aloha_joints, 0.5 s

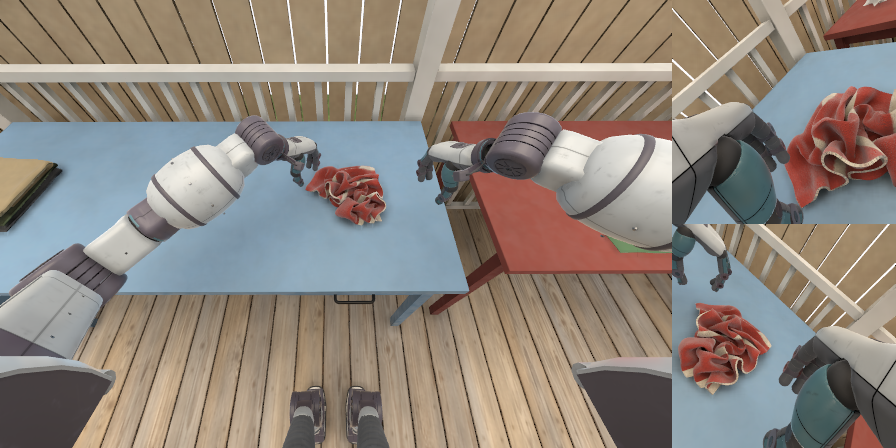R joints 58 69 -58 128 48 -61 42, 570 -253 993, 0 0 -100, 95 31 0, 60, tips 21 18 153, 30 98 154, 6 98 155. L joints 50 37 -49 105 38 -64 23, 703 94 902, 5 -3 -100, -89 46 -6, 55, tips 21 -20 153, 30 -95 155, 6 -95 154. Torso joints 540. Base. Head 0 58. Camera 134 0 1504, 53 0 -85, 0 -100 0
[0.881, 0.653, -0.848, 1.828, 0.656, -1.109, 0.398, 0.46, 0.021, -0.020, 0.153, 0.030, -0.095, 0.155, 0.006, -0.095, 0.154, 1.016, 1.210, -1.020, 2.231, 0.830, -1.060, 0.741, 0.50, 0.021, 0.018, 0.153, 0.030, 0.098, 0.154, 0.006, 0.098, 0.155, 0.540, 0.000, 0.000, 0.000, 0.001, 1.012]

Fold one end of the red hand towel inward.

[0.814, 0.574, -0.836, 1.837, 0.397, -1.208, 0.653, 0.45, 0.022, -0.021, 0.154, 0.030, -0.094, 0.155, 0.006, -0.096, 0.154, 1.016, 1.211, -1.020, 2.231, 0.830, -1.060, 0.741, 0.50, 0.022, 0.018, 0.153, 0.030, 0.098, 0.154, 0.006, 0.098, 0.155, 0.540, 0.000, 0.000, 0.000, 0.002, 1.012]
